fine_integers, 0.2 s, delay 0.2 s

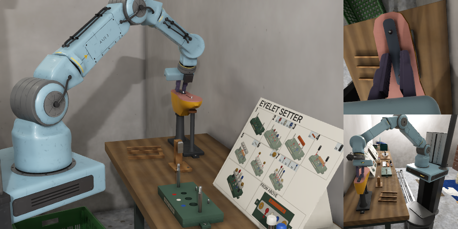R 740 119 1023, 23 41 -88, 87 -49 0, 14. Base. Camera -543 -1035 1341, 71 67 -24, 69 -73 1
73954,11911,102259,-24434,-14335,-6128,1434,0,0,0

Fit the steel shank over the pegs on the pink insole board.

73966,11920,102248,-24435,-14337,-6136,2552,-6,-7,-2
